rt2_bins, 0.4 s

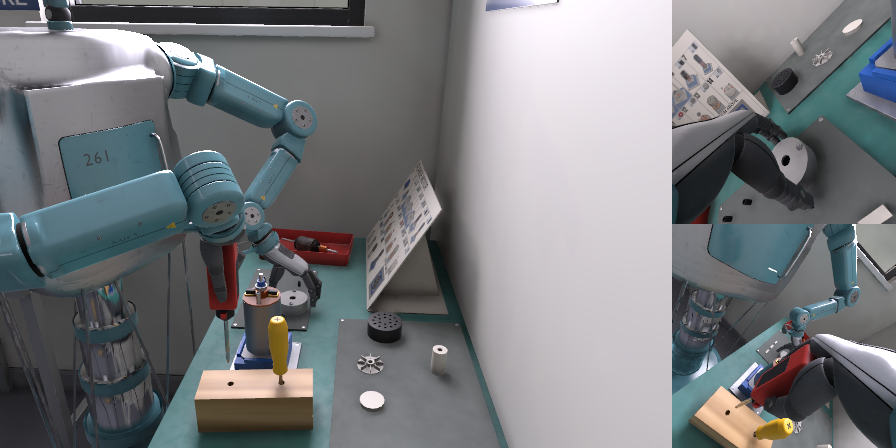R 398 -70 255, -3 5 -100, -49 87 6, 36, tips 15 20 124, 24 70 125, 7 71 125. L 315 260 25, 0 0 -100, -92 -39 0, 85, tips 15 3 125, 24 -97 125, 6 -96 126. Base. Camera 832 -574 619, -40 83 -38, 90 44 1

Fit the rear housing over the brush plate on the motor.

0 128 128 128 128 128 128 198 128 128 128 128 128 128 128 128 128 128 128 128 128 128 128 50 128 126 128 128 132 128 128 131 128 128 128 128
